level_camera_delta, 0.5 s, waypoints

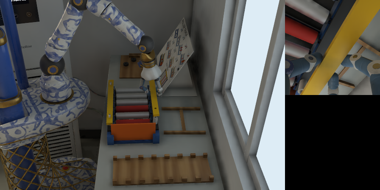R 61 936 1376, 18 98 2, 98 -18 5, 30, tips 0 -26 147, 17 12 146, -19 12 145. Base. Camera 1071, 0 57 82, 100 0 0

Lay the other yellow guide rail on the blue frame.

R500503500500500503485t500506498i497496498m503497499 B500500500
